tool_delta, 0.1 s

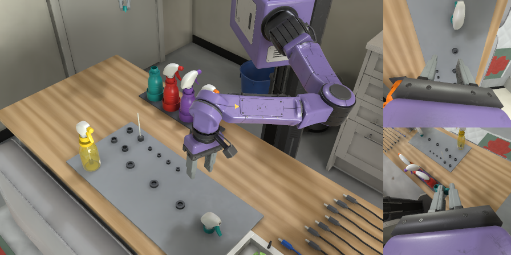R -234 596 1309, 9 71 -70, -100 4 -8, 14. L 26 789 707, -8 100 -4, -84 -9 -53, 47. Base. Camera 945, 0 67 74, 100 0 0

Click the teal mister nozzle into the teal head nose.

R500500500500500500486 L564513528507501482500 B500500500
